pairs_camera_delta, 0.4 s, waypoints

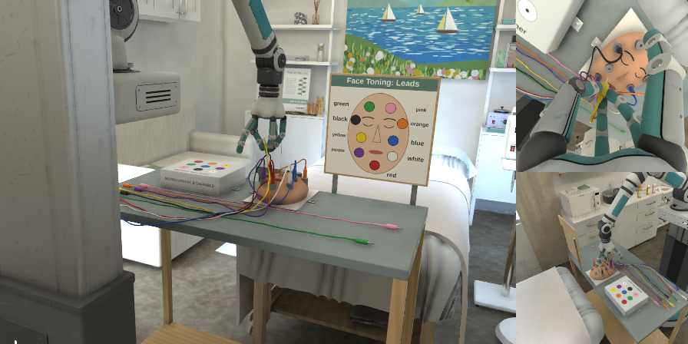R 25 -74 1360, -4 97 25, 80 18 -57, 8, tips 0 -12 145, 89 -29 145, 8 10 146, -7 9 146, -89 -29 145. Base. Camera 430, 3 -97 -25

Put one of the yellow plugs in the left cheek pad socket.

position x=+8 y=+32 z=+10 rotation rx=+0.4 ry=-6.0 rz=-2.7 grip=-8 thumb thumb_x=+0 thumb_y=+7 thumb_z=-4 index index_x=+0 index_y=+0 index_z=+0 middle middle_x=-4 middle_y=-7 middle_z=-4 ring ring_x=+4 ring_y=-6 ring_z=-4 little little_x=-1 little_y=+0 little_z=+0 | base forward=+0 left=+0 turn_left=+0.0
